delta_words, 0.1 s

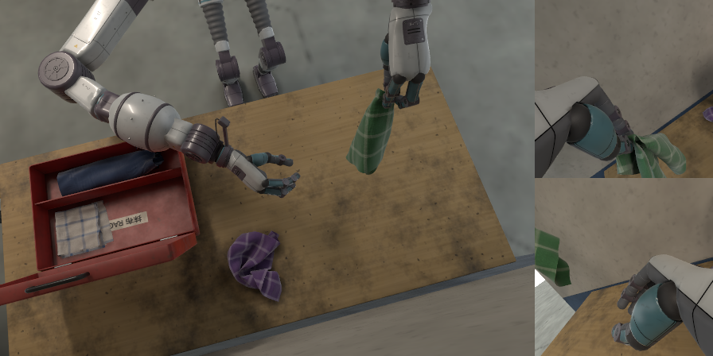R 23 1040 341, 87 43 23, 29 -9 -95, 26, tips 22 35 154, 30 81 155, 6 81 154. L 217 704 379, 4 98 -21, -13 22 97, 0, tips 21 -47 154, 30 -64 155, 5 -62 154. Base. Camera 2020, -3 96 29, 100 4 0

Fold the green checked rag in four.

R down 2 near 2 tipaway 0 open 1t500500500 L down 2 near 3 tipaway 0t505463484i498524489m502510495 B501500500
